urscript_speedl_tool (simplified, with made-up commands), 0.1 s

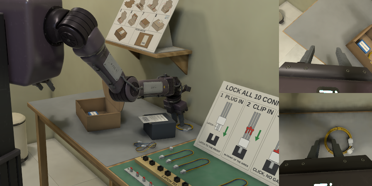R 203 633 1557, 24 95 20, 64 0 -77, 34. L -443 511 1661, 28 78 56, 93 -7 -37, 60. Base. Camera 1452, 1 30 95, 100 -3 0

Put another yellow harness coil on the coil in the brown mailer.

right: speedl(in_tool([0.000, 0.000, 0.000, 0.00, 0.00, 0.00]), a=5)
right: rq_move(255)
left: speedl(in_tool([0.000, 0.000, 0.000, 0.00, 0.00, 0.00]), a=5)
left: rq_move(116)
set_base([0.000, 0.000, 0.00])
